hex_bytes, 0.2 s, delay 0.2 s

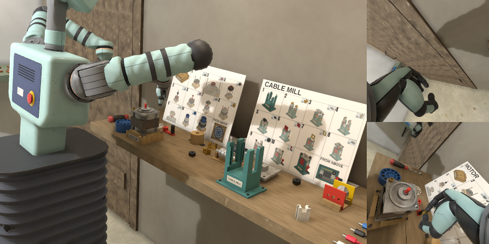R -64 458 1574, 0 100 -1, 9 1 100, 1, tips 14 28 90, 16 46 92, 5 38 53. L -338 460 1935, 0 100 0, 13 0 -99, 9, tips 15 -24 91, 14 -55 92, 5 -36 62. Base. Camera 612, 2 32 95, 100 -6 0

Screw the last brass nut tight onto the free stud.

81181C88B800800800FFF800800800800800800800800800800800800800800800E32800800800800800800800800800800800800
